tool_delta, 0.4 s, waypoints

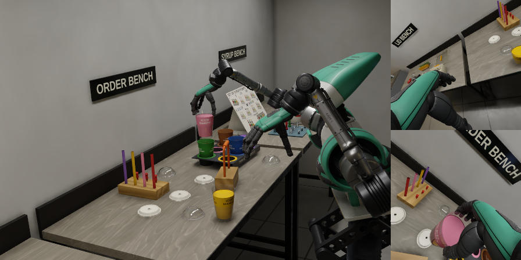R 17 419 1874, 0 100 -1, -90 1 44, 78, tips 14 1 125, 22 94 125, 5 96 126, -13 92 121, -27 91 108. L 187 384 1159, 0 100 0, 99 0 -13, 96, tips 15 12 123, 21 -106 124, 4 -106 125, -13 -107 122, -28 -104 102. Base. Camera 751, -1 26 97, 100 5 0

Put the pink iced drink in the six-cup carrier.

R360558497500500518485t500529499i499485501m501491500r500496500l500501500 L500501500 B500500500
